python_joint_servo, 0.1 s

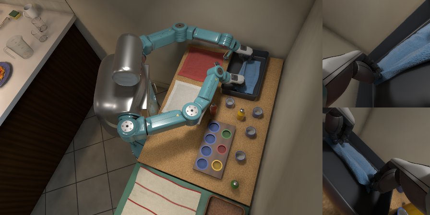R joints 91 -10 -90 55 35 -71 86, 655 100 849, 16 9 -98, 98 -15 14, 0, tips 15 36 125, 22 51 126, 6 51 124. L joints 82 38 -70 70 47 -52 28, 727 277 849, 16 8 -98, -98 14 -15, 0, tips 17 -42 123, 22 -58 126, 4 -56 125. Torso joints 213. Base. Camera 440 -572 1984, -19 44 -88, 98 2 -21
right.servo_j([1.588, -0.180, -1.576, 0.968, 0.617, -1.234, 1.505])
right.gripper.move(0.000)
right.move_thumb(0.015, 0.036, 0.125)
right.move_index(0.022, 0.051, 0.126)
right.move_middle(0.006, 0.051, 0.124)
left.servo_j([1.431, 0.655, -1.219, 1.218, 0.827, -0.900, 0.486])
left.gripper.move(0.000)
left.move_thumb(0.017, -0.042, 0.123)
left.move_index(0.022, -0.058, 0.126)
left.move_middle(0.004, -0.056, 0.125)
torso.move(0.213)
base.move(0.000, 0.000, 0.000)

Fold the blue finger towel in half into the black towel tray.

right.servo_j([1.575, -0.187, -1.561, 0.968, 0.650, -1.247, 1.482])
right.move_thumb(0.020, 0.074, 0.105)
right.move_index(0.018, 0.023, 0.111)
right.move_middle(0.005, 0.042, 0.119)
left.servo_j([1.424, 0.673, -1.222, 1.237, 0.855, -0.941, 0.478])
left.move_thumb(0.020, -0.075, 0.106)
left.move_index(0.019, -0.032, 0.113)
left.move_middle(0.004, -0.047, 0.120)
